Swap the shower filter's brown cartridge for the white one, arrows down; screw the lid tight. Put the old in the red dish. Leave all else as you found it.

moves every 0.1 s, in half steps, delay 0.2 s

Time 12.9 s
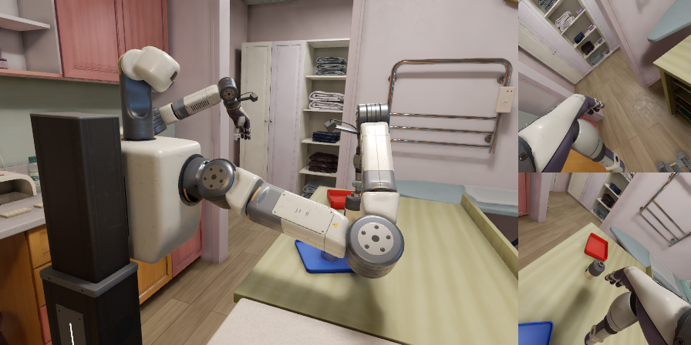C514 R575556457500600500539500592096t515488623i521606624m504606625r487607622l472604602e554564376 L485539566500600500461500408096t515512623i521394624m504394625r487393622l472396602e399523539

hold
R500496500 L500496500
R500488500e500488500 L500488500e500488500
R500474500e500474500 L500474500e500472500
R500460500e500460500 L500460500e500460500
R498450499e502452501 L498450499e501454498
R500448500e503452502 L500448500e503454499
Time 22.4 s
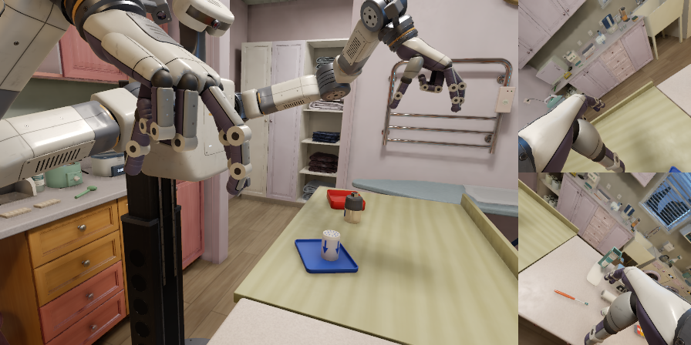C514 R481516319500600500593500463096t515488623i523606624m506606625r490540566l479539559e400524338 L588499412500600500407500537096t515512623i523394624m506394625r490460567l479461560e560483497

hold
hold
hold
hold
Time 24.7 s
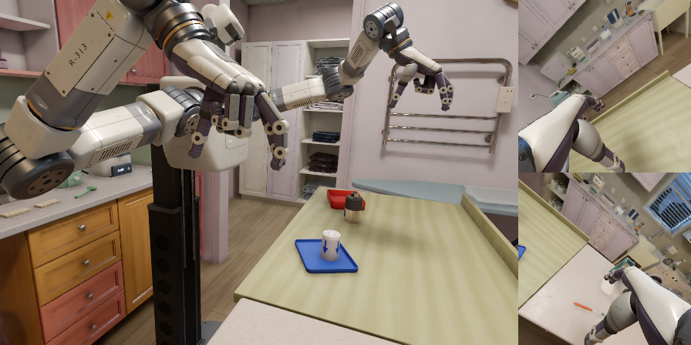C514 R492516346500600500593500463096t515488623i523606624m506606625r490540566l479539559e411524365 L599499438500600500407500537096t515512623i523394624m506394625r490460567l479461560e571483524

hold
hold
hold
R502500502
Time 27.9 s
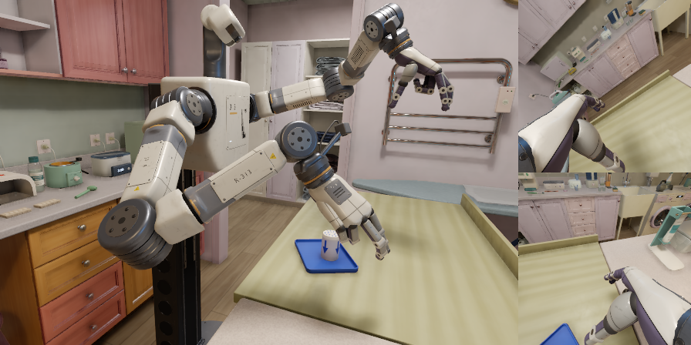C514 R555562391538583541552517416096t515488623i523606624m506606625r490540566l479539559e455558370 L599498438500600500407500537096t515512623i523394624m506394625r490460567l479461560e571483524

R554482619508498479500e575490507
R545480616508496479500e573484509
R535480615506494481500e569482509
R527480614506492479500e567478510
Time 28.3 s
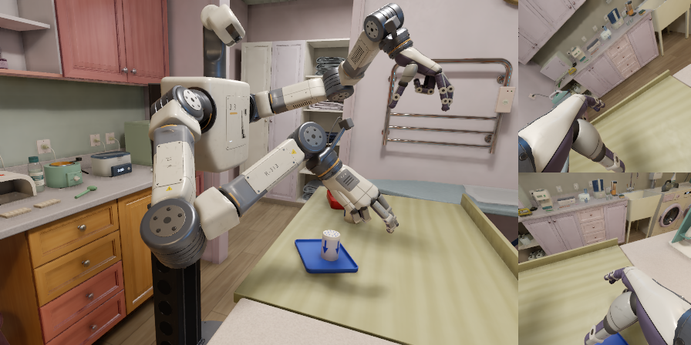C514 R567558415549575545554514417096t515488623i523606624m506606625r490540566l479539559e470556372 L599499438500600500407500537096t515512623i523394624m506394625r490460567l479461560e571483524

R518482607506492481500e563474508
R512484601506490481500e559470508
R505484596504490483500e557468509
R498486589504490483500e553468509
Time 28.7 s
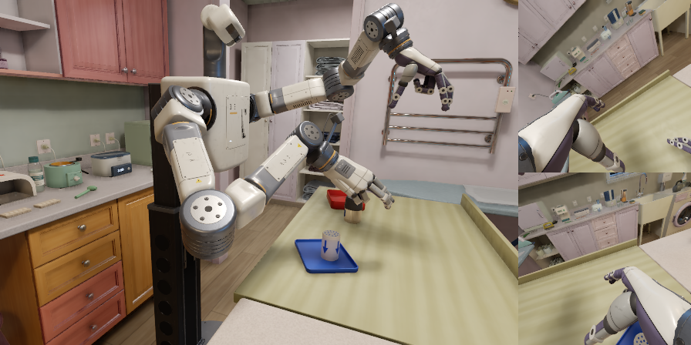C514 R572555435555567549559510420096t515488623i523606624m506606625r490540566l479539559e481553373 L599499438500600500407500537096t515512623i523394624m506394625r490460567l479461560e571483524

R494490579505490485500e547470510
R491492571505488487500e541470508
R488494563503488490500e537470508
R485498556503490490500e533470507
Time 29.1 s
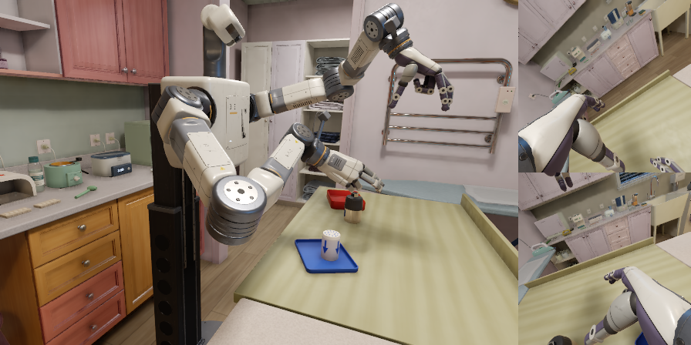C514 R573551454559559555565505424096t515488623i523606624m506606625r490540566l479539559e492546375 L599499439500600500407500537096t515512623i523394624m506394625r490460567l479461560e571483524

R486500548503490492500e529472507
R488500539503492494500e525474506
R489500533501492494500e523476506
R489502527502494496500e519480506
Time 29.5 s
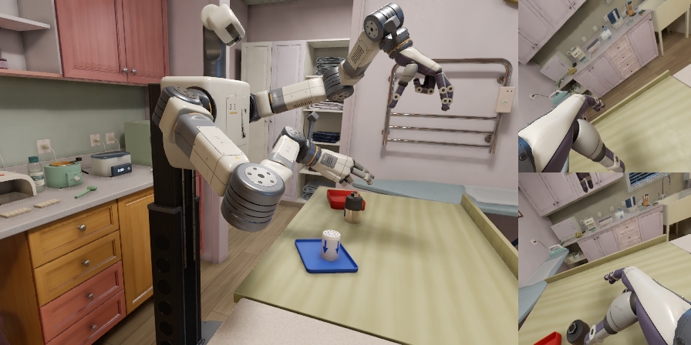C514 R570551465559553561571502429096t515488623i523606624m506606625r490540566l479539559e499541377 L599499438500600500407500537096t515512623i523394624m506394625r490460567l479461560e571483524

R490504521502494496500e513486505
R493502513e508490503
R495500509e506494501
hold
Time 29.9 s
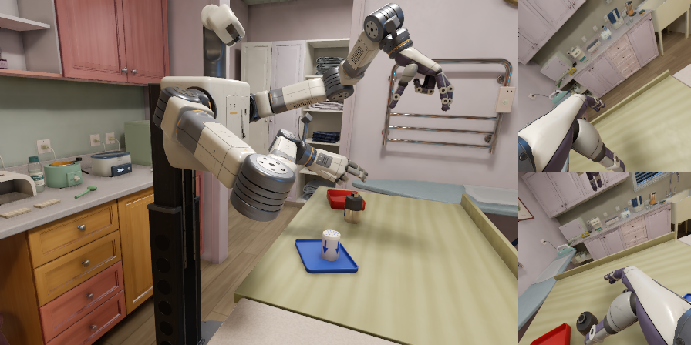C514 R568551472558550564574500433096t515488623i523606624m506606625r490540566l479539559e503536378 L599499438500600500407500537096t515512623i523394624m506394625r490460567l479461560e571483524

hold
hold
R502520502t500509501i500487501m500491500 L497514512500508500500t500491501i500512501m500509500
R504544504t500512501m500488500 L494530525500516500500t500488501i500515501m500512500
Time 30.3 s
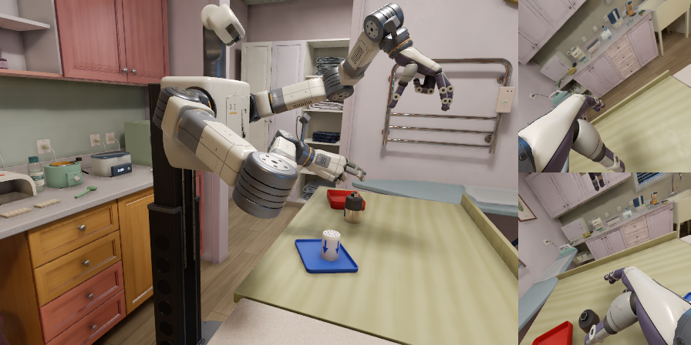C514 R567551472558550565574500433096t515488623i523606624m506606625r490540566l479539559e503536379 L599499438500600500407500537096t515512623i523394624m506394625r490460567l479461560e571483524

R507574507t500507501i500494500m500488500 L492552543500526500500t500487501m500512500
R511594511500498500500t500505500i501498500m500495500e471568517 L489564555500532500500t500495500m500505500
R520602522t500505500i500497500m500499500 L486574564500536502500m501500500
R529594533t500516501i500491501m500495500r500501498l500500499 L486574562500538502500t500491500i500504500m500504500r500499499l500500499
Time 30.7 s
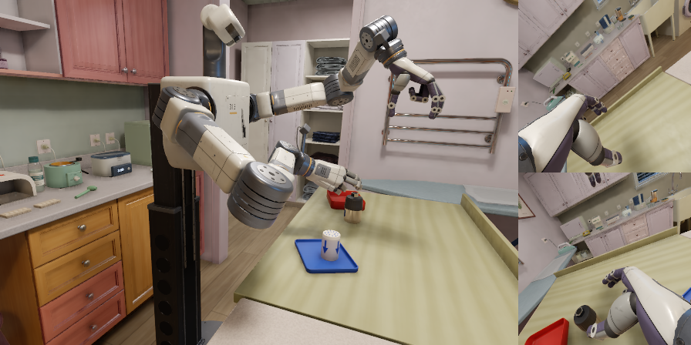C514 R568561473558550565574500433081t515498624i523594625m506594625r490540566l479539559e502541380 L598506444500600500412500548077t515499624i523409625m506406625r490460567l479461560e573488531

R529568533t500505500i500497500m500496500r500500499l500499500 L486572562500538500500t500498500i501500500m500503500l500499500
R523550528t500497500i500502500m501500500l500500501 L486574562500538500500t500491501i500504501m500505500r500500499l500500499e497552593
R513524515m500502500r500500501l500500501e500520520 L486574562500538502500t500503500i500498500m500501500l500500501
Rm500502500e497512510 L486574562500538502500
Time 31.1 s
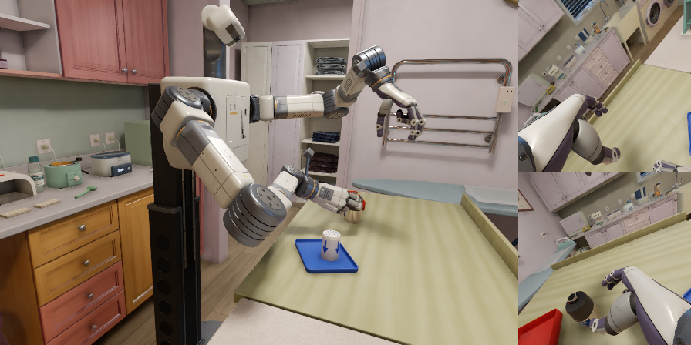C514 R574578479557550565575500434066t515508625i523588626m506590625r490540565l479539559e499553387 L595520457501600500428500569069t515495625i524411625m506409625r490460566l479461559e576501549

L486572562500538500500m500499500r500500501
L486574562500538500500
L486574562500538502500
R500500500 L486574562500538502500
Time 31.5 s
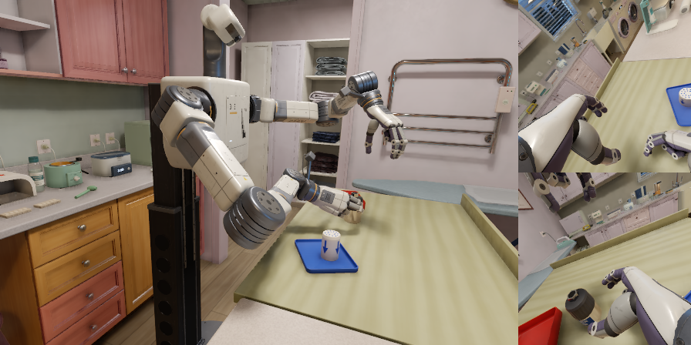C514 R575580480557550565575500434075t515502625i523592626m506592625r490540566l479539560e499556389 L592535469501600500449500586072t515497625i523410625m506410625r490460566l479461560e573511567

L486572560500538500500
L486572560500538500500
L488572561500538500500
L488572559500538500500
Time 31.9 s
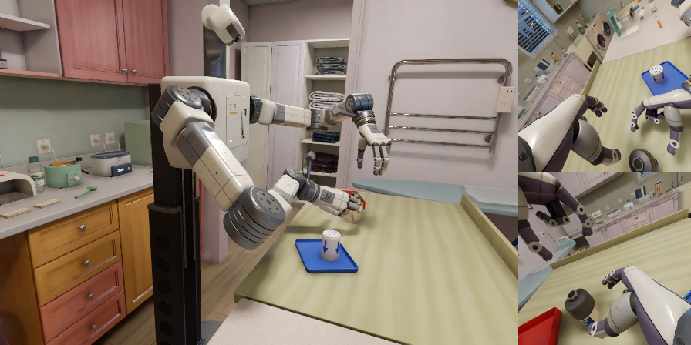C514 R575580480557550565575500434075t515502625i523592626m506592625r490540566l479539560e499556389 L589550481500600500473500596072t515497624i523410625m506410625r490460566l479461560e567519581

L489560549500532500500
L491542535500530500500
L496522518502554500500
L499510506502584500500
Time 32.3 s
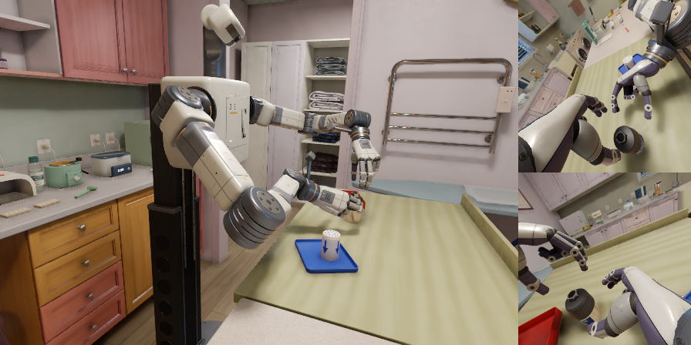C514 R575580481557550565575500434075t515502625i523592626m506592625r490540566l479539560e499556389 L587563492500600500497500600072t515497624i523410625m506410625r490460566l479461560e560524592

L502500498500606500500e541508430
L502500498500612500500
L502500498500616500500
L500500498502614500500
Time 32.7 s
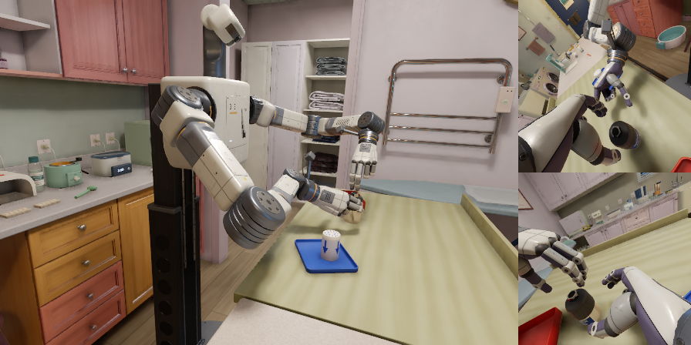C514 R575580480557550565575500434075t515502625i523592626m506592625r490540566l479539560e499556389 L586565494500600500552500585072t515497624i523409625m506410625r490460566l479461560e563526586

L500498498502608500500e535490406
L500500500502598500500e531468421
R500500500 L500500500502570500500e521462448
L500498500502540500500
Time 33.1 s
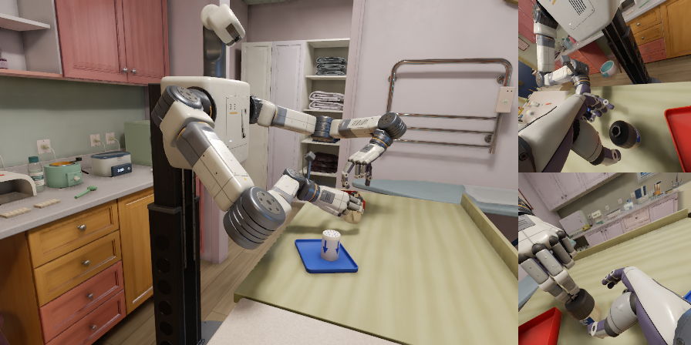C514 R575580480557550565575500434075t515502625i523592626m506592625r490540566l479539560e499556389 L586565494500600499597500525072t515497624i523409625m506410625r490460566l479461560e571527567

L500500502500518500500e505482489
hold
hold
hold
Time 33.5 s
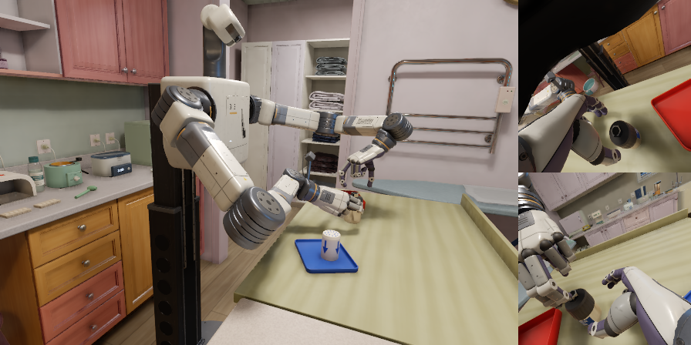C514 R575580480557550565575500434075t515502625i523592626m506592625r490540566l479539560e499556389 L586565494499600500600501498072t515497624i523409625m506410625r490460566l479461560e574521560

R507508507 L500510500
R514516517 L498522500
R521522526 L498534502
R523522530 L498538504e498508502
R523522528e507522535 L498538504
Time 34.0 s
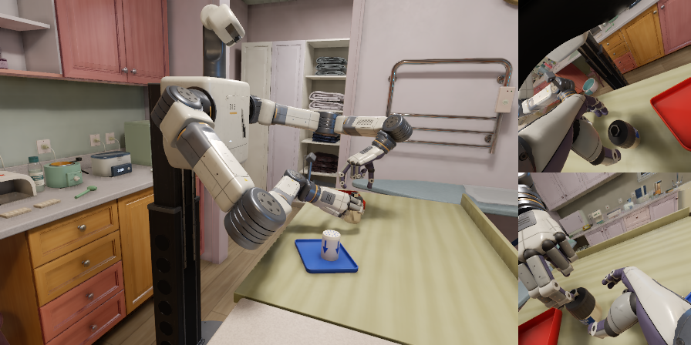C514 R576581482557550565575500434075t515502625i523592626m506592625r490540566l479539560e500557391 L586567494500600500600500499072t515497624i523409625m506410625r490460566l479461560e574521560

R521524528e500530538 L498536502
R521524528e500530538 L498532500
R521522528e507518535 L498526500
R518520524 L500518502
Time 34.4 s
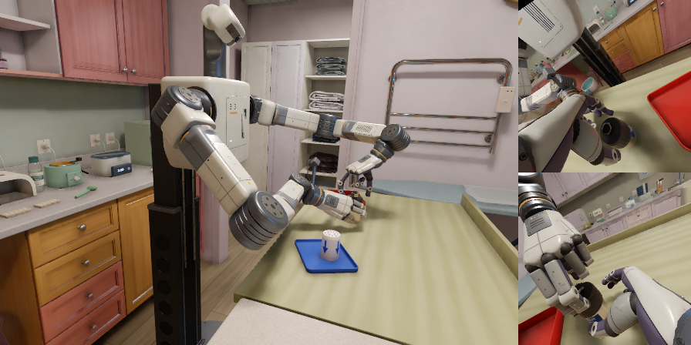C514 R580586488557550565575500434075t515502625i523592626m506592625r490540566l479539560e501562398 L586574494500600500600500499072t515497624i523409625m506410625r490460566l479461560e573523560

R516518521 L500510502
R509512513
R505506506
hold
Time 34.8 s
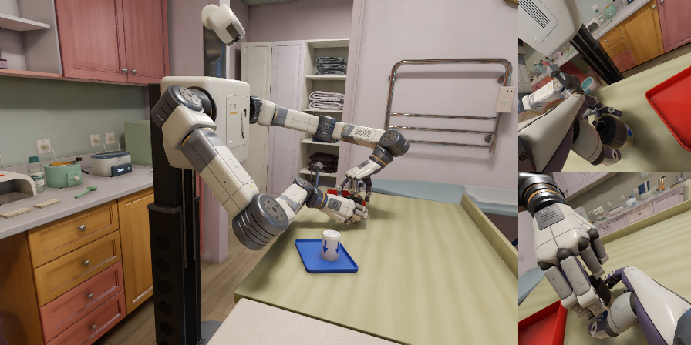C514 R584590493557550565575500434075t515502625i523592626m506592625r490540566l479539560e503564404 L586578495500600500600500499072t515497624i523409625m506410625r490460566l479461560e573525560

R500500500
hold
hold
Rt500503500i500496500m500495500 Lt500495500i500505500m500505500
hold
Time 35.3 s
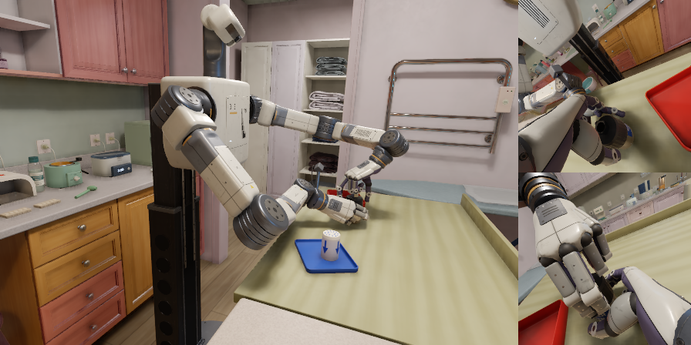C514 R585591494557550565575500434075t515502625i523592626m506592625r490540566l479539560e503565405 L586578494500600500600500499072t515497624i523409625m506410625r490460566l479461560e573525560

Rt500503500m500495500 Li500505500m500505500
Rt500503500i500496500m500495500 Lt500496500i500505500m500505500
Rt500503500m500495500 Lt500496500i500505500m500505500
Rt500503500i500496500m500495500 Lt500496500i500505500m500505500
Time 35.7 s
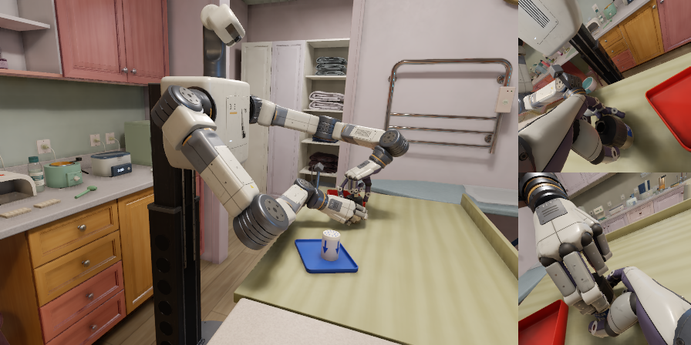C514 R585591494557550565575500434068t515505625i523588626m506587625r490540566l479539560e503565405 L586578494500600500600500499062t515492624i523415625m506415625r490460566l479461560e573525560

Rt500503500i500496500m500495500 Lt500496500i500505500m500505500
Rt500503500i500496500m500495500 Lt500496500i500505500m500505500
Rt500503500i500496500m500501500 Lt500499500i500501500m500501500
Rt500503500i500496500m500501500 Lt501482498i499508499m500508498r500500498l500500498
Rt500504500i500495500 Lt502465492i499517497m500516495r500500497l501500497
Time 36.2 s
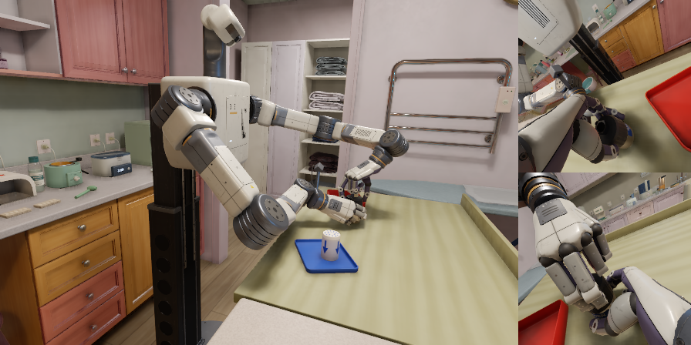C514 R585591493557550565575500434058t515509625i523582626m506581626r490540566l479539560e503565405 L586578494500600500600500499053t515488625i524421625m506421626r490460566l479461560e573525560

Rt500504500i500500499 Lt503454485i498524495m499523492r500500497
Rt500504500i500501500 Lt503456485r500500497l501499497
R500500500t501516498i499491499m500492498r500500499l500500499 Lt504455484i497527494m499526492r500500497
Rt502532493i499481497m500483496r500500497l500500497 Lr500500497l500500498
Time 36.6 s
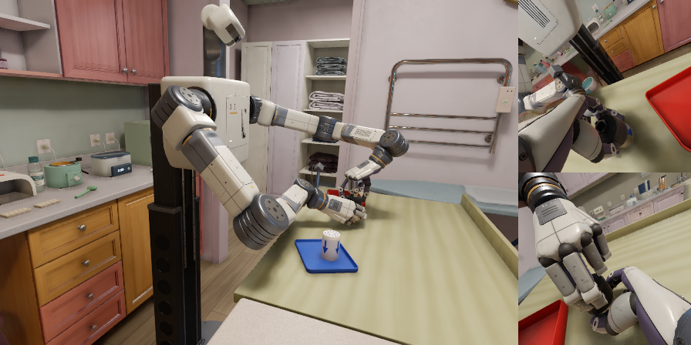C514 R585591494557550565575500434054t515512625i524580626m506582626r490540566l479539560e503565405 L586578494500600500600500499049t516485624i524421625m506421625r490460564l479461558e573525560

Rt504544485i498474494m499477493l501500497 Lr500500497l500500498
Rr500500497 L500500500500476500500
R500502500t504545483i498472493m499476492r500500497l501501497 L500500500500434498500r500499497l500499498
Rt505545484 L500500502500400500500
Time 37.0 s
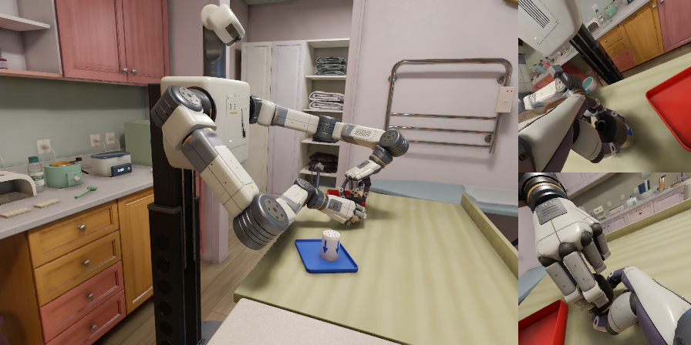C514 R585591493557550565575500434049t515515624i524579625m506579625r490540564l479539557e503565405 L586578494500600500600500499048t515485625i523422626m505422625r490460560l479460555e573525560

R500504502r500500497l500500498 L502500502500388500500t510454483l500499498e467502594
Rr500500497l500500498 L502500500500386500500
L502500500500384500500t511454483r500499499l500499498
L500500502498386500500e456484587
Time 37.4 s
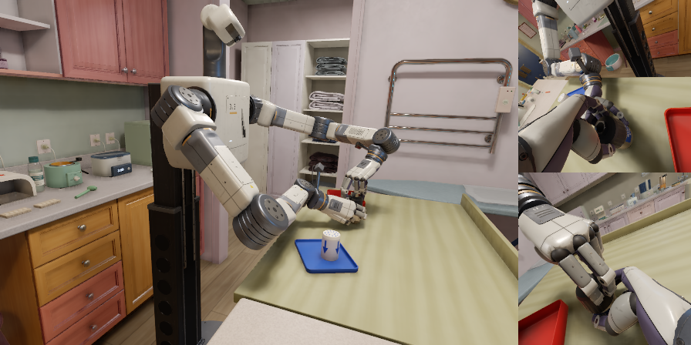C514 R585591493557550566575500434048t515515624i525579625m507579625r491540560l479540554e503565405 L586578494500600501579500561048t513485624i524423626m506422626r490459557l478459552e567526578

Rr499501498l500501498 L500500502498392498500
L500500502500400498500t505453483m500524491r499499499
L500500500500408500500
Rr500502499l500501499 L500502500500412500500
